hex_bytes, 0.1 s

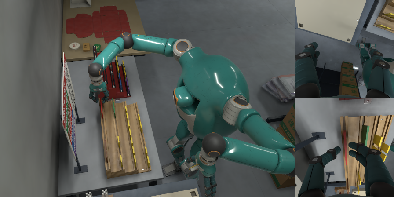R -226 1129 957, 1 100 1, 98 -1 18, 19, tips 0 -19 146, 12 17 146, -12 17 146. L 229 928 419, 0 100 0, -43 0 91, 126, tips 0 75 145, 12 -74 147, -12 -74 147. Base. Camera 2083, 3 76 65, 100 -4 0

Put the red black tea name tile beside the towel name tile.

7EA801869800800800D86800800800800800800800800800800800800800800800000800800800800800800800800800800800800
